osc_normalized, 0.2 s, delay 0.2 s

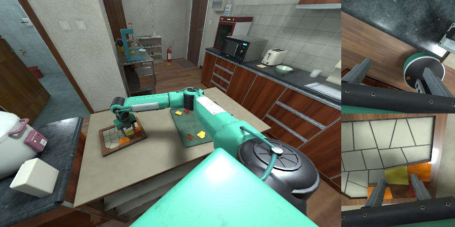R 635 -120 864, 0 -1 -100, 0 -100 1, 53. L 498 465 1056, 0 0 -100, 0 -100 0, 110. Base. Head -37 42. Camera 122 -49 1429, 59 -45 -67, -61 -79 0

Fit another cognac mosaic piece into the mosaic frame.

[-0.170, -0.202, 0.061, 0.007, 0.008, 0.061, 0.03, -0.001, -0.003, 0.002, 0.000, 0.000, 0.000, -1.00, 0.000, 0.000, 0.000, 0.000, 0.000]
